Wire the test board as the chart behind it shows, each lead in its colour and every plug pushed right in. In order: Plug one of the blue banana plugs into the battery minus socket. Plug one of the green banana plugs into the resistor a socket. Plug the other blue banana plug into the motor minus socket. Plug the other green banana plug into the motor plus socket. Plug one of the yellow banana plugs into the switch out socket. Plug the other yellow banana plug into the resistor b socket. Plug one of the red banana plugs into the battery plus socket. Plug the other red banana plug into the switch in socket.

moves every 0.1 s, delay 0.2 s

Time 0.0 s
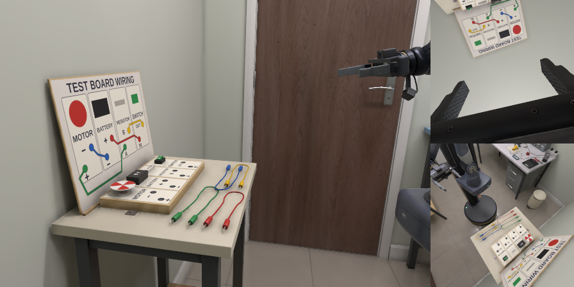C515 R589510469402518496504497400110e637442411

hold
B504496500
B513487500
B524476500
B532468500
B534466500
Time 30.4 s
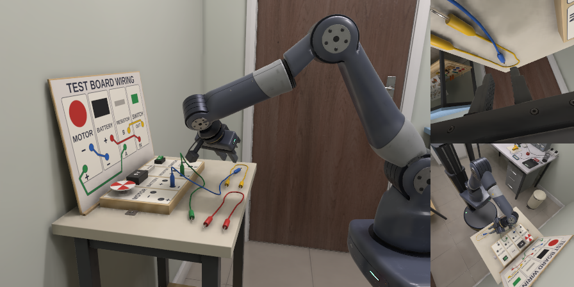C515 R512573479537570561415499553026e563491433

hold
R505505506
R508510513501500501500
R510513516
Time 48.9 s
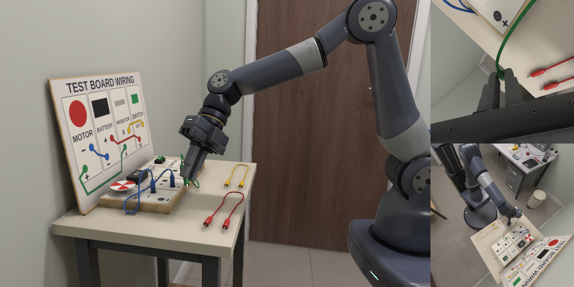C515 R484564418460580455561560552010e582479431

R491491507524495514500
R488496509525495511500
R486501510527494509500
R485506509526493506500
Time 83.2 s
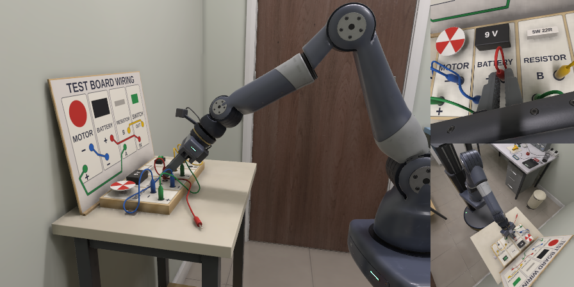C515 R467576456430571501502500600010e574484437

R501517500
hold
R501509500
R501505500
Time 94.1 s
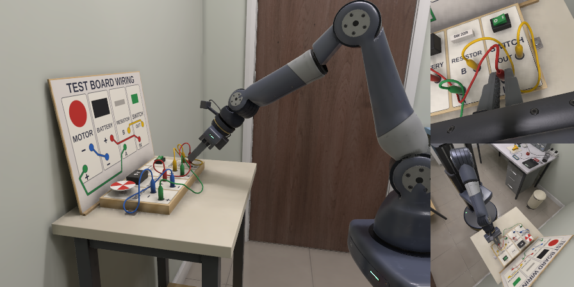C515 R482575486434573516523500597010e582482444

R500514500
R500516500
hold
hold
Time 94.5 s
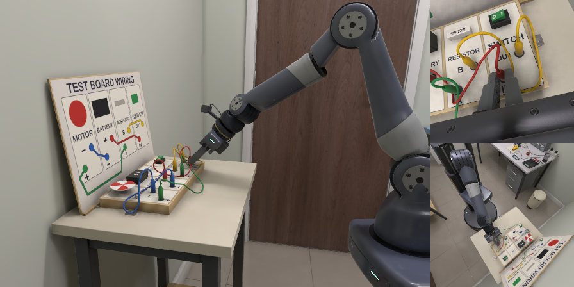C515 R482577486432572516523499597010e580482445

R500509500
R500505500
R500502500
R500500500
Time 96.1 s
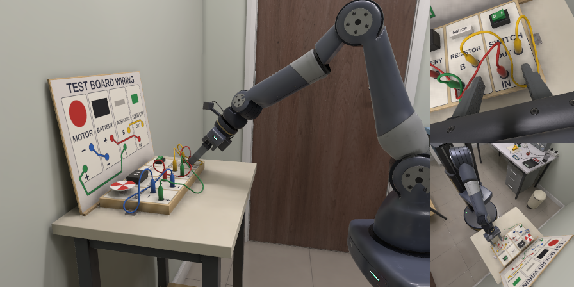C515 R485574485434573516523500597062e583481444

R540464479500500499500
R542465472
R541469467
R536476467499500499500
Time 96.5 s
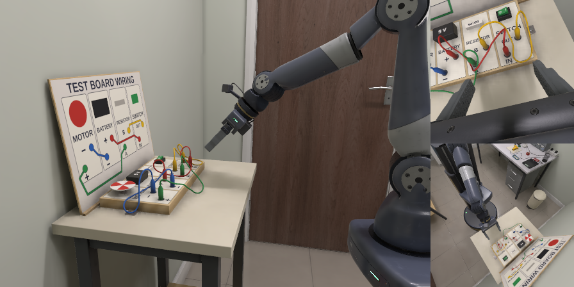C515 R500559477434573516523499597089e600474435

R530481471
R521486479
R514490486
R507495493
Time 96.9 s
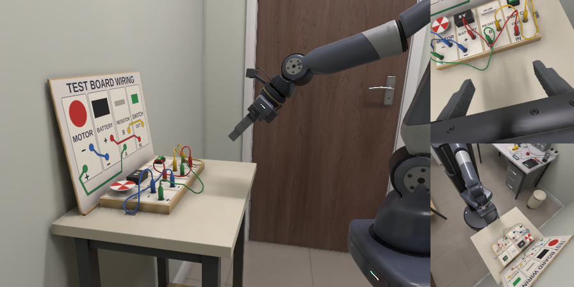C515 R514549464434574516523500597089e622472423

hold
hold
hold
R500500500
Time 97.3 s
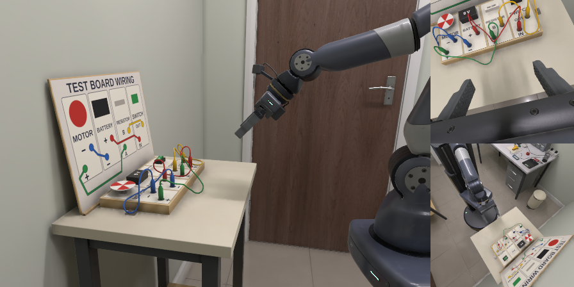C515 R517547461434574516523500597089e628472421

hold
hold
hold
hold
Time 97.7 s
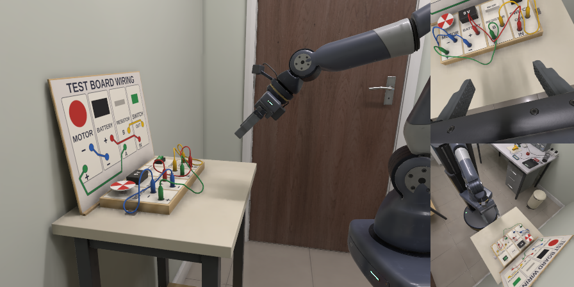C515 R517547461434574516523500597089e628472421

hold
hold
hold
hold
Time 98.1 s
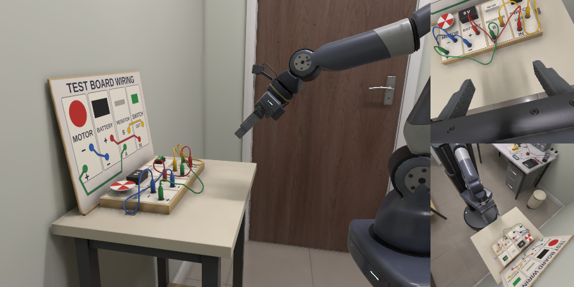C515 R517547461434574516523500597089e628472421

done
